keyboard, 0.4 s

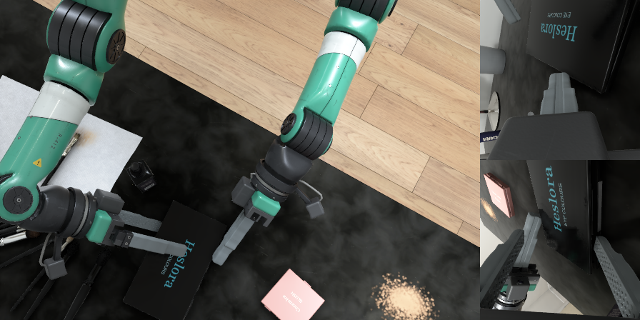R -114 803 89, 73 67 -13, -53 68 50, 80. L -26 829 63, -53 49 -69, -7 78 62, 0. Base. Camera 849, 1 97 26, 100 -1 0

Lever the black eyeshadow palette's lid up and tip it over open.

R> a9 r6 w5 L> d10 f1 s5
